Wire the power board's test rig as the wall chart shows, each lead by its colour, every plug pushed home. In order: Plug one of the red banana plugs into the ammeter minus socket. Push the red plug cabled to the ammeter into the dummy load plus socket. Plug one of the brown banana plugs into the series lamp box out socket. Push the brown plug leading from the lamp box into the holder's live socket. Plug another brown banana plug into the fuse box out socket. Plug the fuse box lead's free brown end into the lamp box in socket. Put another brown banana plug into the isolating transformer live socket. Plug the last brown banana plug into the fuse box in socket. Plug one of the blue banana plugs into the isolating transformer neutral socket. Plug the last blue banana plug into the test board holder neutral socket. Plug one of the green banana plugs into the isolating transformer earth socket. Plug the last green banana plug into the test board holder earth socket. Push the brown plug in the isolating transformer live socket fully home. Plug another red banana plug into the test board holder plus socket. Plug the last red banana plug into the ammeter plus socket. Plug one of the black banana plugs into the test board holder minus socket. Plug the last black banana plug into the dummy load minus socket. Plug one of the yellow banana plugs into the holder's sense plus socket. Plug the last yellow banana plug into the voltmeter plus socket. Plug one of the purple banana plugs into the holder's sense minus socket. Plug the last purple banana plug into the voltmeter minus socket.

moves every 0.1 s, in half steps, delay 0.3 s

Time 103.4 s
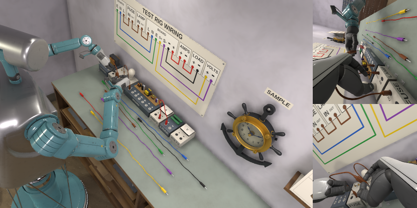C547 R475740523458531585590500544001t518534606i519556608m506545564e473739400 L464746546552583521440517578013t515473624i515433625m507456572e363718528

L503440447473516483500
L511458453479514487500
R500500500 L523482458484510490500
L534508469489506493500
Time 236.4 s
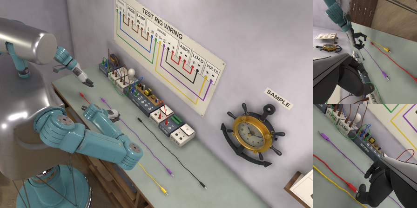C547 R474769459504600504575494566010t517529606i518565607m506543574e500723384 L436748512542583537434500575016t515475625i515431626m507457574e338695543

R505544497
R505548497500500498500
R504540499
R504526501
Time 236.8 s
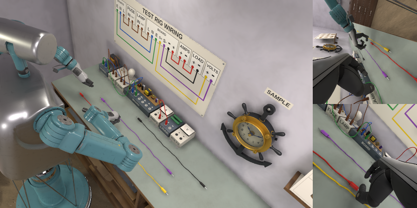C547 R474774459504600504575494566010t517529606i518565607m506543574e500724383 L436748512542583537434500575016t515475625i515431626m507457574e338695543

R505514505
R507510506
R505508505
R503508503e503496505
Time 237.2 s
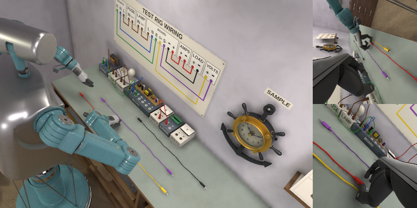C547 R475781459505600504575493566010t517529606i518565607m506543574e498727381 L436748512542583537434500575016t515475625i515431626m507457574e338695543

R501506502
hold
R502504500
hold
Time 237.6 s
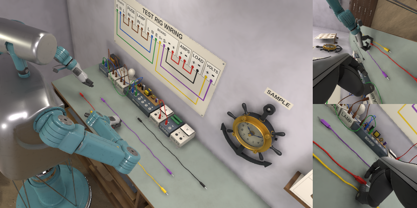C547 R476782459505600504575493566010t517529606i518565607m506543574e498727382 L436748512542583537434500575016t515475625i515431626m507457574e338695543

Rt501503500i500498500
Rt500505500i500495500
hold
Ri500495500
Ri501495500
Ri501495500
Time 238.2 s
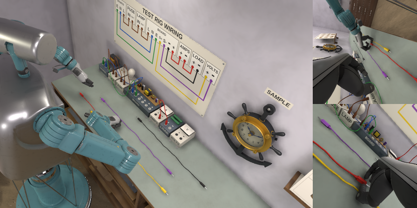C547 R476782459505600504575494566008t517530606i518562608m506543574e498726382 L436748512542583537434500575016t515475625i515431626m507457574e338695543

Rt501503500i501495500
Rt501501500i500499500
Rt501504499i500497498m500500498
Ri501496498m500500497
Ri501496498m500500497
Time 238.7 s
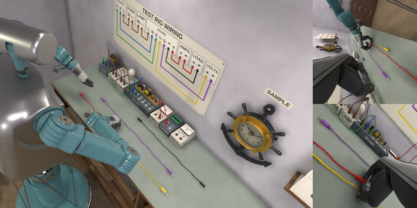C547 R476782460505600504575494566003t517532606i519557608m506543574e498726382 L436748512542583537434500575016t515475625i515431626m507457574e338695543

Rm500500497
Rt500504498m500500497
Rm500500497
hold
